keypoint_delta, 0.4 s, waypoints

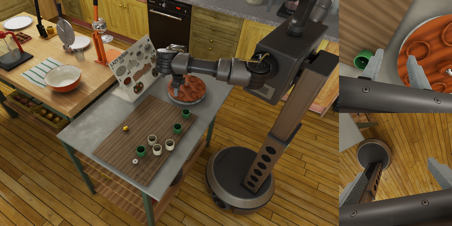R 634 638 1441, 0 100 0, 68 0 73, 110. L 47 1006 1077, 0 100 1, 26 0 97, 43. Base. Camera 1138, 0 75 67, 100 0 0

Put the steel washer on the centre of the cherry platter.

R500500500 L426506362490501501513501497 B500500500
